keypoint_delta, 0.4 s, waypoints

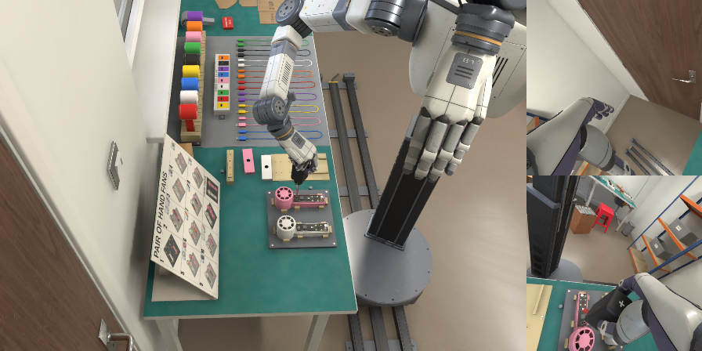R 141 1121 881, 1 100 2, 88 0 -47, 35, tips 22 20 124, 22 71 125, 6 69 124, -10 44 55, -22 42 51. L 242 511 453, 0 100 0, 41 0 91, 96, tips 15 12 123, 21 -106 124, 4 -106 125, -13 -107 122, -28 -104 102. Base. Camera 1342, 2 80 60, 100 -2 0

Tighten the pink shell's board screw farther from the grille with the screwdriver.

R500492500512500492488500508t497536488i498482495m500486494r500500500l500500500 L500500500 B501500500
